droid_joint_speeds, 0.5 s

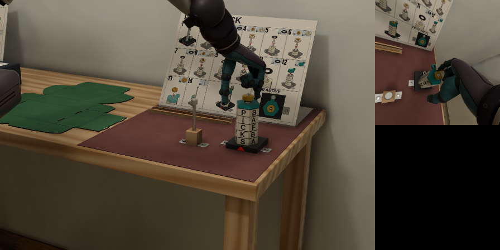R joints 68 48 -29 83 71 39 -81, 170 -606 129, 0 0 -100, 58 -81 0, 54, tips 15 1 124, 15 96 125, 6 44 74, -10 40 66, -22 39 60. Torso joints 745. Base. Camera -1031 -537 465, 95 4 -32, 5 -100 1

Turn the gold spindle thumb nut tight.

[0.03, -0.05, 0.02, 0.08, 0.03, -0.01, -0.08, 0.46, 0.000, 0.000, 0.000, 0.001, -0.002, 0.000, 0.000, 0.000, 0.000, 0.000, 0.000, 0.000, 0.000, 0.000, 0.000, 0.000, 0.000, 0.000, 0.000]
